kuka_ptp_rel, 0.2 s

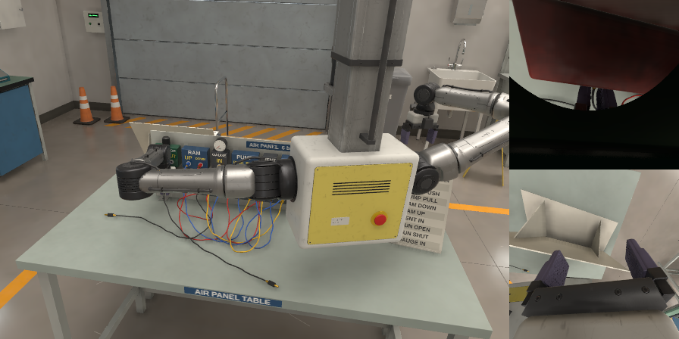R joints 8 114 8 127 119 -88 37, 324 -402 328, 0 0 -100, 0 -100 0, 94. L joints 70 79 -79 92 87 -71 -6, 486 542 81, 17 -6 -98, -32 -95 0, 13. Torso joints 326. Base. Camera -921 420 828, 89 -15 -43, -15 -99 3

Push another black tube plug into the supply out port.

R: PTP_REL {A1 -0.21, A2 0.09, A3 0.14, A4 -0.18, A5 0.00, A6 0.07, A7 -0.11}
L: PTP_REL {A1 -0.08, A2 -0.42, A3 0.21, A4 -0.38, A5 -0.14, A6 1.13, A7 -0.09}
L: GRIP(0.1)
